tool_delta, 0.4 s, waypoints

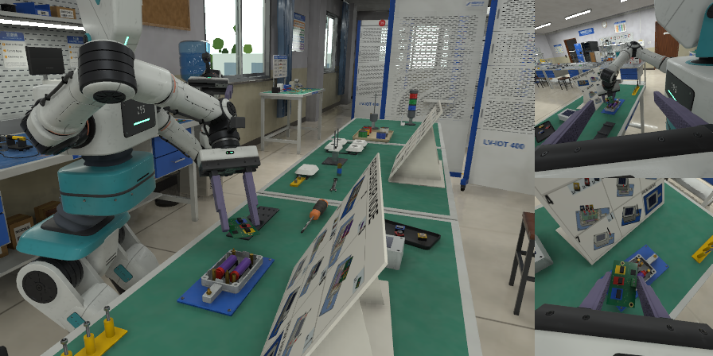R -55 329 755, 21 81 -55, -93 0 -36, 55. L -190 106 1182, 2 16 -99, -100 -4 -3, 128. Base. Camera 427, 0 29 96, 100 -1 0

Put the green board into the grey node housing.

R518521529465500547490 L500500500
